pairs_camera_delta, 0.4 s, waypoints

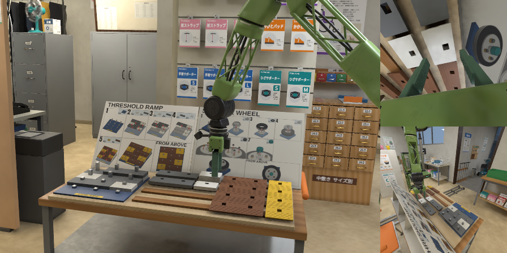R 98 167 1403, -3 98 19, 23 -18 96, 70. Base. Camera 478, 3 -98 -19

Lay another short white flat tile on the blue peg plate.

position x=-1 y=+12 z=+2 rotation rx=+0.0 ry=+0.0 rz=+0.0
